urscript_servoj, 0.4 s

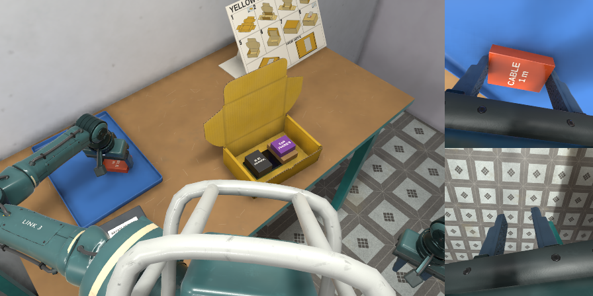R joints 105 48 -108 111 96 -80 60, 430 -194 95, 2 0 -100, -2 100 0, 35. L joints 96 108 -108 100 81 -67 23, 300 610 21, 19 11 -98, -48 88 0, 78. Torso joints 365. Base. Camera -32 -23 879, 51 37 -78, 58 -82 -1
servoj([1.8297, 0.8306, -1.8786, 1.9397, 1.6801, -1.3910, 1.0495]) # right
rq_move(173) # right
servoj([1.6803, 1.8900, -1.8844, 1.7471, 1.4093, -1.1686, 0.3931]) # left
rq_move(75) # left
set_torso([0.365])
set_base([0.000, 0.000, 0.0000])

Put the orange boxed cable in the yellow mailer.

servoj([1.8294, 0.8303, -1.8786, 1.9388, 1.6803, -1.3907, 1.0488]) # right
servoj([1.7010, 1.8962, -1.6250, 1.8804, 1.4649, -1.4550, 0.4132]) # left
rq_move(89) # left
